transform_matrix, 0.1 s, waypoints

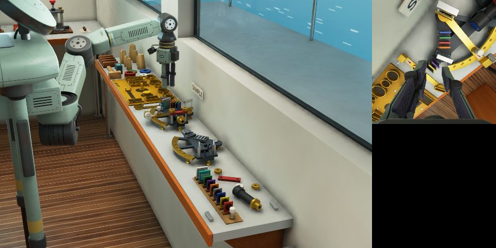R 724 298 129, -1 0 -100, -78 -62 1, 29. Base. Camera -29 -1547 776, 38 84 -38, 91 -41 1
matrix: 0.625 -0.781 -0.007 0.724 -0.781 -0.625 -0.002 0.298 -0.003 0.006 -1.000 0.129; gripper: 0.029
base: 0.000 0.000 0.000

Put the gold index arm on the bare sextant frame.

matrix: 0.977 -0.215 -0.003 0.749 -0.215 -0.977 0.002 0.352 -0.003 -0.001 -1.000 0.119
